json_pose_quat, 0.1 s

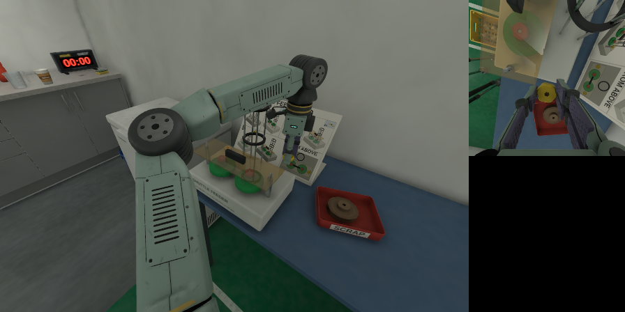R 640 -341 165, 0 0 -100, 75 -66 0, 33. Base. Camera 239 -28 515, 76 -25 -59, -31 -95 0
{"arm": {"position": [0.640, -0.341, 0.165], "rotation": [0.002, 0.912, 0.411, 0.001], "gripper": 0.033}, "base": [0.000, 0.000, 0.000]}

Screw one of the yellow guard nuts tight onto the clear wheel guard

{"arm": {"position": [0.620, -0.297, 0.179], "rotation": [-0.001, 0.850, 0.527, -0.002], "gripper": 0.021}}
